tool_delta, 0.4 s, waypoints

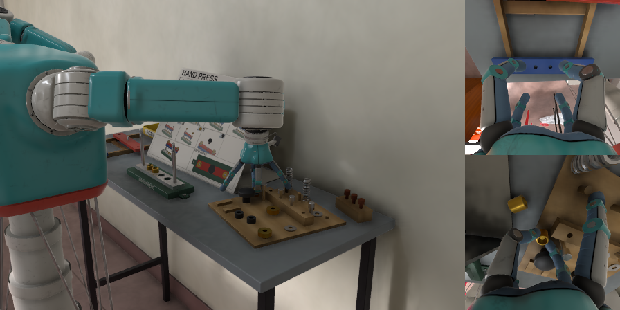R 57 478 1141, 0 100 1, 8 1 -100, 14, tips 0 -13 123, 84 0 118, 0 14 123, -85 0 117. L -479 420 1526, 0 100 0, 99 0 -17, 70, tips 0 42 123, 42 0 123, 0 -42 123, -41 0 123. Base. Camera 506, 0 32 95, 100 1 0

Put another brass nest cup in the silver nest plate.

R500500485500500500487t500509495i496500502m500487492r509500504 L500500500500500500501t500501500i500500500m500501500r500500500 B500500500
